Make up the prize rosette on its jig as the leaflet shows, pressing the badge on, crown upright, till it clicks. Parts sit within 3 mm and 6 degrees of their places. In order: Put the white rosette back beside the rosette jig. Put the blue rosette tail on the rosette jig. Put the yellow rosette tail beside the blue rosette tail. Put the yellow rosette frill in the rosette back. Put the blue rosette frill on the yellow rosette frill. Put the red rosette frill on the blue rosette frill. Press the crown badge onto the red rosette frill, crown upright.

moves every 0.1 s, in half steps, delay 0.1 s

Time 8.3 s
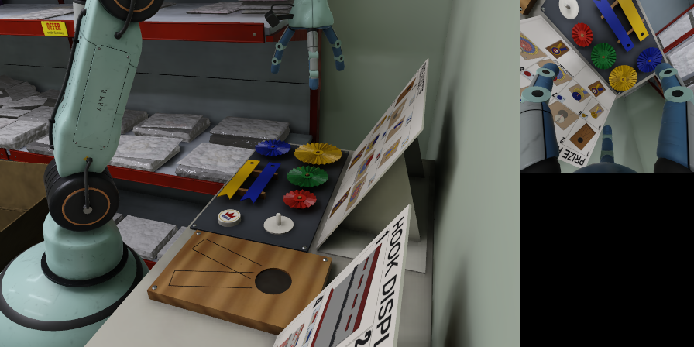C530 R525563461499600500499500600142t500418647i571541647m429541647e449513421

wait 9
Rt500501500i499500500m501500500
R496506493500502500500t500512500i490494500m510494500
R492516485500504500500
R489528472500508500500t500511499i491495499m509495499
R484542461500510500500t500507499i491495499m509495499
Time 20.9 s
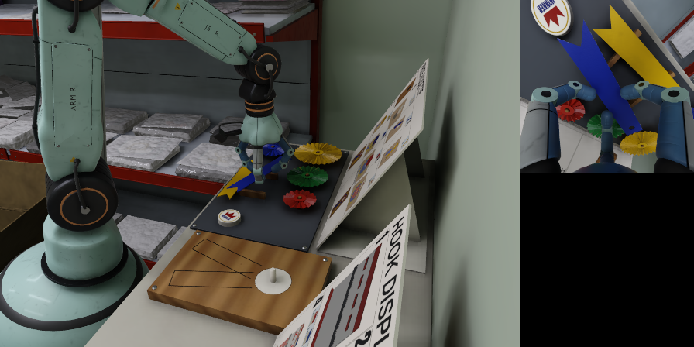C530 R498617447500600500517500599038t500474632i525515633m476513632e431507410

R477496394500562500500
R477500393498562500500
R477500394498560500500
R479500394498562500500
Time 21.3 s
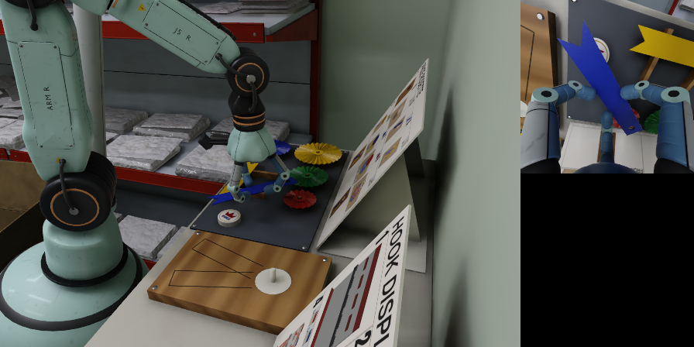C530 R493614422500600501565499576038t500474632i525515633m476513632e419506408

R478500392499562502500
R477502393497562503500
R477504396496562501500
R481506412498562500500
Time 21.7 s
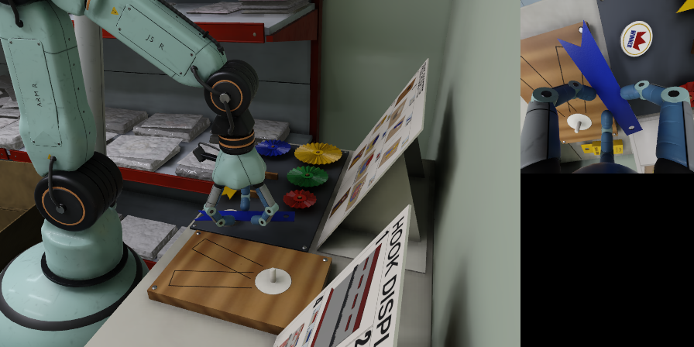C530 R488614399500600501592499539038t500475632i525515633m476513632e415506413

R485510428498560500500
R493514454496548501500
R496516476496532501500
R498512492498516500500
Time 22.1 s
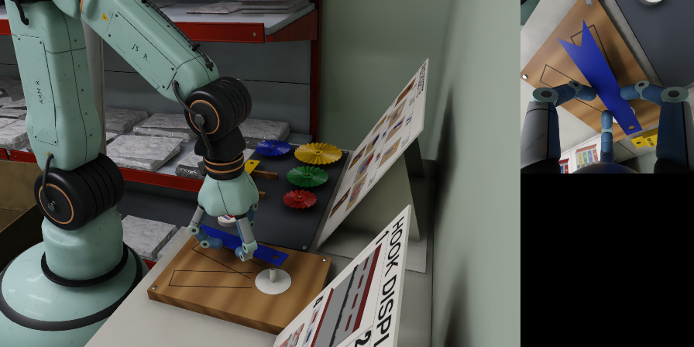C530 R485616383500600501600500497038t500475632i525515633m476513632e419506416

R500504498
hold
hold
hold
R499502502
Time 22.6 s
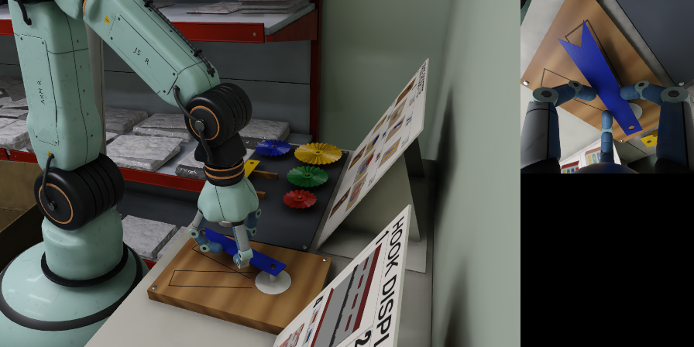C530 R485618382500600500599500490038t500475632i525515633m476513632e420506415

R499508502
R500516500
R500524500
R500528500
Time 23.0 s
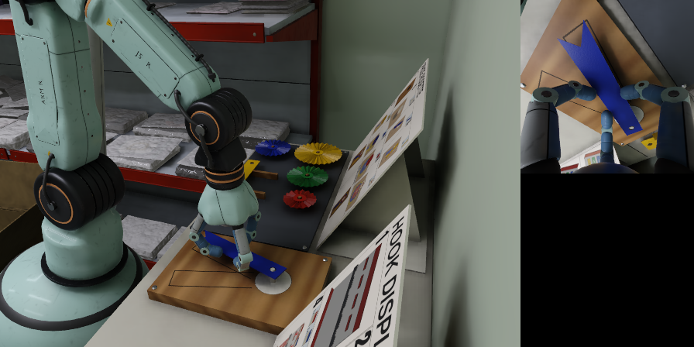C530 R485620383500600500600500490038t500475632i525515633m476513632e421506415

R500522500
R500514500
hold
hold
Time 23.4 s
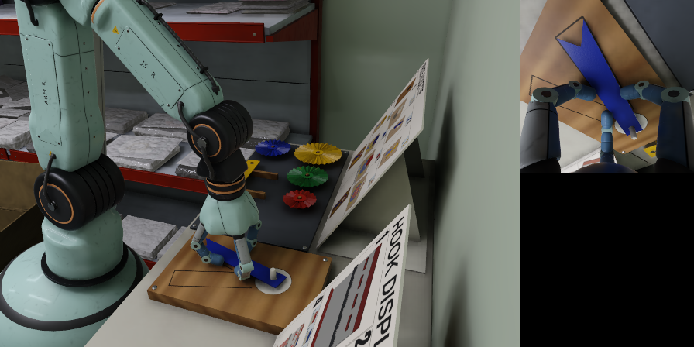C530 R485624383500600500600500490038t500475632i525515633m476513632e424506413

hold
R500502500
Rt500498500i500500499m499501500
R500502500t500495500i502501500m497502501
Rt500494500i503501500m496503501
hold
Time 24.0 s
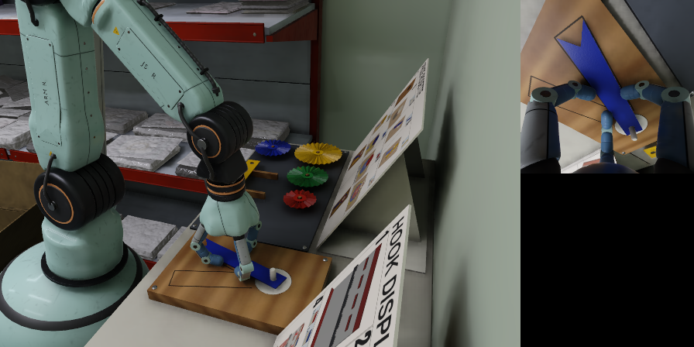C530 R485625383500600500600500490040t500473632i525515632m476514632e425506413

hold
R500490500500492500500t500499501i501501501
R500478502500480500500
R498464511500464500500
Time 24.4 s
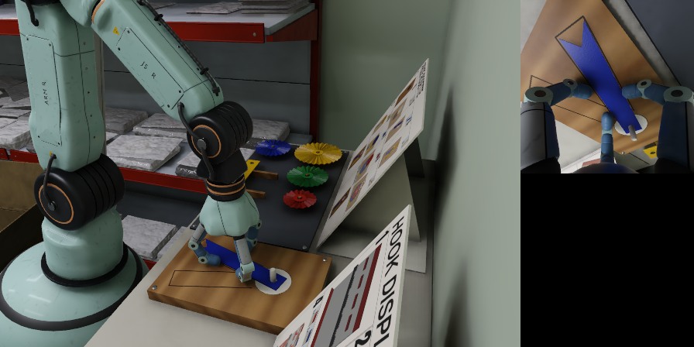C530 R485624383500600500600500492047t500468632i528516633m473516633e424506413

R500456525500452500500
R503462555500448500500
R503476583500446502500
R502490596500444502500
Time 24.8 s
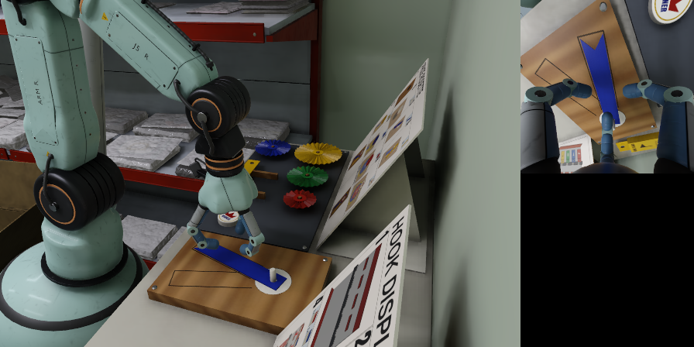C530 R485616389500600500597500525048t500468633i528516633m473516633e416506415

R501498600502446500500
R502500604502446500500
R502500604502446500500
R504500602502446501500
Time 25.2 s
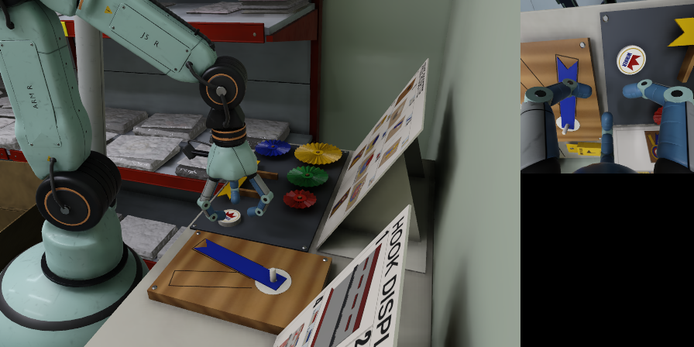C530 R485614411500600499578501562048t500468633i528516633m473516633e411506410

R504500602502446501500
R502502604504446501500
R502502604504446499500
R504506604502444500500
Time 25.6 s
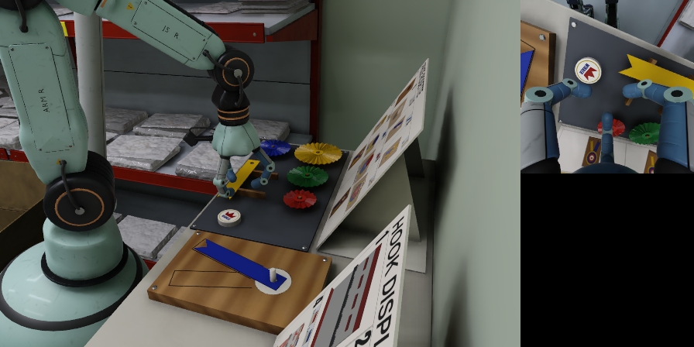C530 R485614433500600499547501588048t500468633i528516633m473516633e417506405

R503512598502444501500
R503524582502446501500
R502532559502448500500
R500530533502458500500
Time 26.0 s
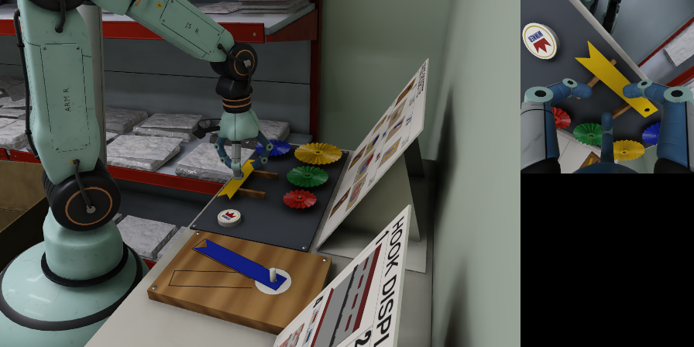C530 R486617453500600499507501600048t500468633i528516633m473516633e428507408

R501524512502470501500
R500514502502484501500
R500504500502496500500
hold
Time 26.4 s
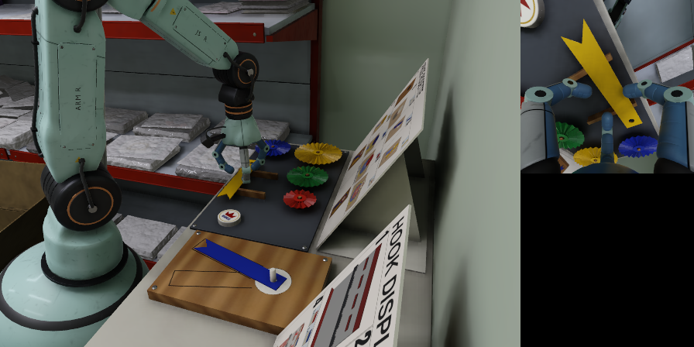C530 R486622458499600500483500599048t500468633i528516633m473516633e433508411

hold
R500512498
R499522496500502500500
R497516497
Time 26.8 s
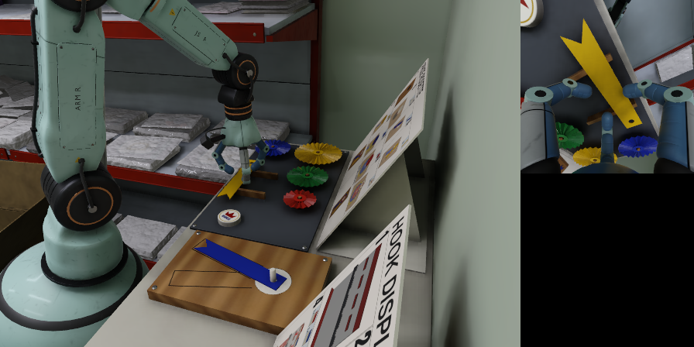C530 R486623457500600500483500599048t500468633i528516633m473516633e433508411

hold
hold
hold
R502500501t500504499i496498499m504497500
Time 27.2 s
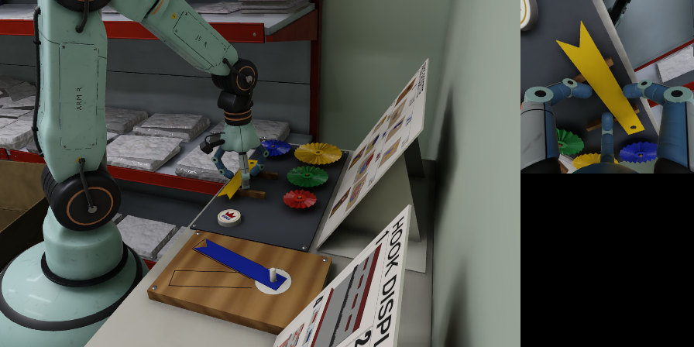C530 R485625457500600500484500599048t500468633i528516633m473516633e433508412

R502502501
R500502500m504497500
Rt500504500i499499500m503499500
Ri497498499m502499499
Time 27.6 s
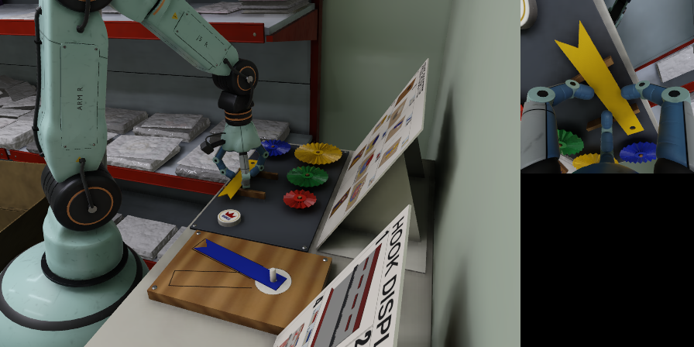C530 R485625457500600500484500599041t500471632i525515633m476513633e434508412

Rt500503499m502499498
R500500500m502499498
R500490500500506500500t500502499m502500499
R500478498500512500500
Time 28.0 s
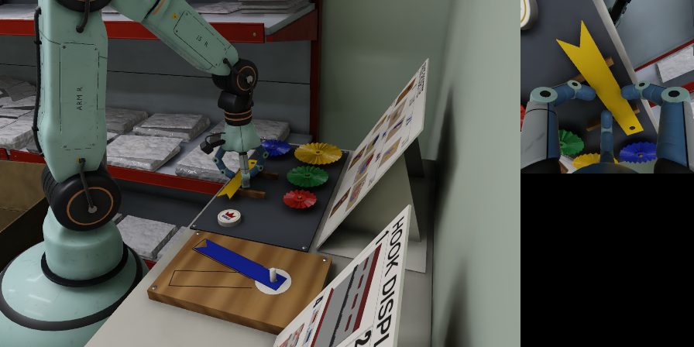C530 R485625457500600500484500599038t500474632i525515633m477512632e434508412

R498464482500524500500
R499454461500534500500
R496460431500538500500
R494476407500538500500
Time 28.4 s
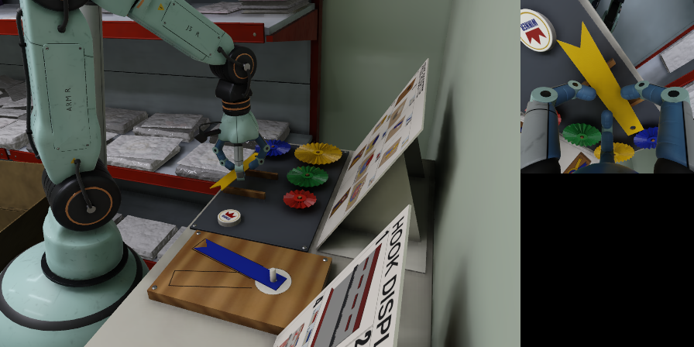C530 R485616451500600501504499600038t500474632i525515633m477513632e428507408

R495490394500538500500
R494498388498540500500
R492500389498540500500
R493500393498538500500
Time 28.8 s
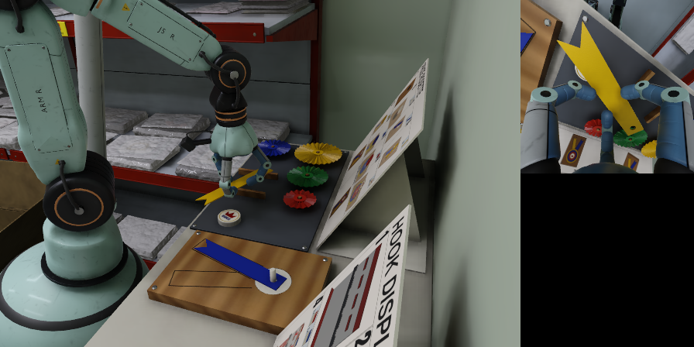C530 R484614428500600501533498594038t500474632i525515633m477513632e414506405

R494500388496538501500
R494502386497538503500
R494502390497538503500
R494502390496538501500
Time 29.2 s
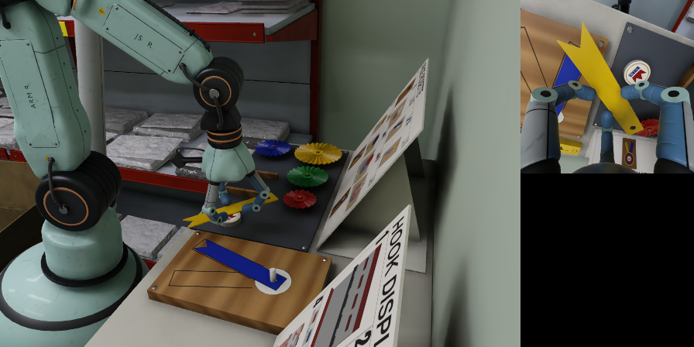C530 R483614404500600502559499581038t500474632i525515633m478513632e409506412

R494502390496538501500
R495502392498538500500
R496506406498538500500
R497510425496536501500
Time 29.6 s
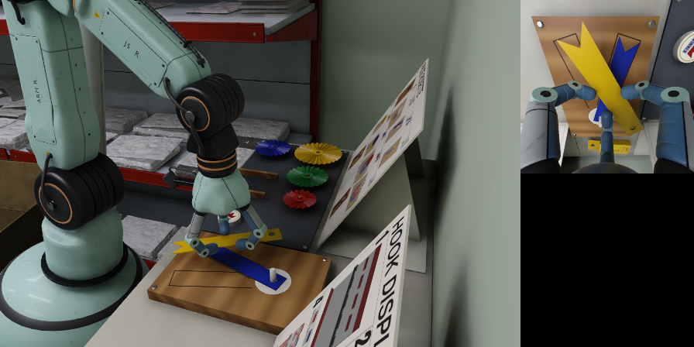C530 R482614381500600502580499561038t500474632i525515633m478513632e416506417

R497514451496530501500
R498518476498520500500
R500512492498510500500
hold
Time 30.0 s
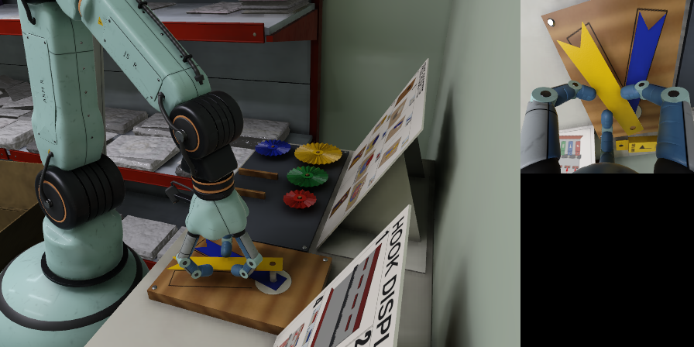C530 R482617372500600501590499544038t500474632i525515633m478513632e423506415

hold
hold
R500502500
R498506500500502500500
R498510500
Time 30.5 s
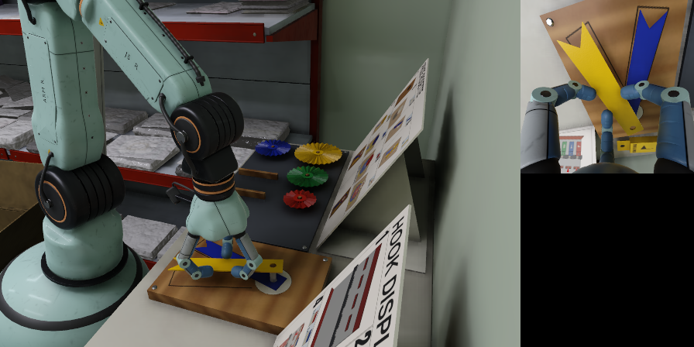C530 R482618372500600500590500543038t500474632i525515633m478513632e424506415

R500514500
R502522500
R502526500
R500522500
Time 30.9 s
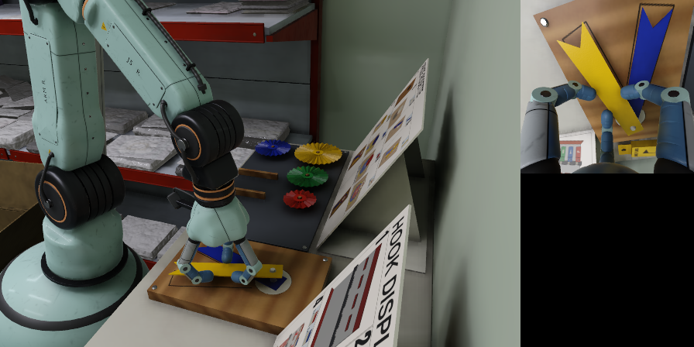C530 R482621372500600500590500543038t500474632i525515633m478513632e425507414

R500514500
hold
hold
hold
